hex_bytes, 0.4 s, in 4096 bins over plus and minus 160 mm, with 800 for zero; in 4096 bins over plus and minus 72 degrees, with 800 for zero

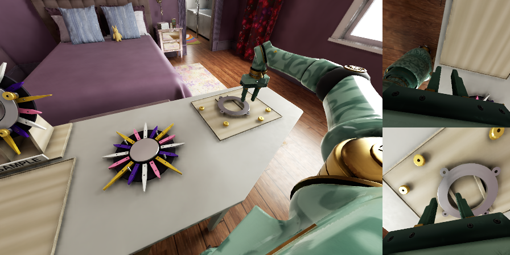R 288 399 585, -1 100 -1, -99 -1 -11, 43. L -383 306 -32, 1 100 -1, -37 1 93, 24. Base. Head -37 46. Camera 469, 0 72 69, 100 0 0

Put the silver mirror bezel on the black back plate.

78B78E8788028029029BE800800800800800800C78800800800800800
